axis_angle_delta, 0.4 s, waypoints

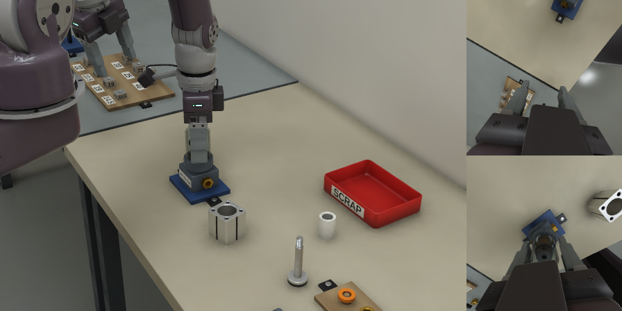R 461 -82 938, 0 0 -100, -72 -69 0, 58. L 471 139 1043, 26 -3 -97, -96 10 -26, 60. Base. Camera -362 -850 1587, 66 55 -51, 64 -77 0

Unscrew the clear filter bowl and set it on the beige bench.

right position: 0.0 0.0 0.0; rotation: 0.00 -0.01 -1.00 51.5
left position: 0.0 0.0 0.0
base: 0.0 0.0 0.0
